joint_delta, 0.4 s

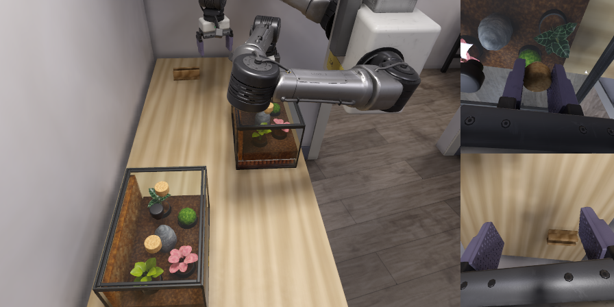R joints 106 39 -94 107 104 -92 -41, 489 -152 247, 0 0 -100, 94 34 0, 94. L joints 100 17 -90 125 100 -87 -72, 332 -6 198, 0 0 -100, 0 -100 0, 30. Torso joints 241. Base. Camera 468 895 739, -2 -72 -70, -100 3 0

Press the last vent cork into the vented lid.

L499500498501498502505515
